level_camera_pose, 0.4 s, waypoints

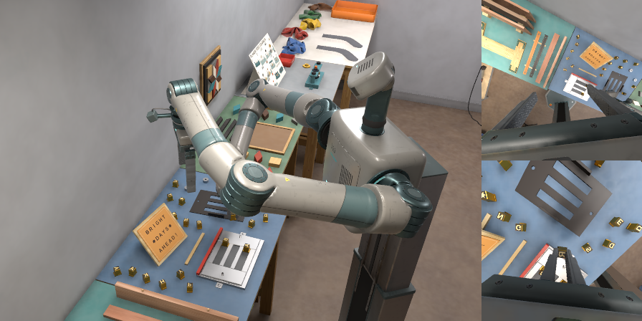R 5 1274 1441, 1 100 0, 97 -1 22, 19. L -132 815 1096, 0 100 0, -26 0 96, 128. Base. Camera 1359, 2 57 82, 100 -3 0
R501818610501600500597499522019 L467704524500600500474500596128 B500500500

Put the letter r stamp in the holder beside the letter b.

R494820583500600500597500475000
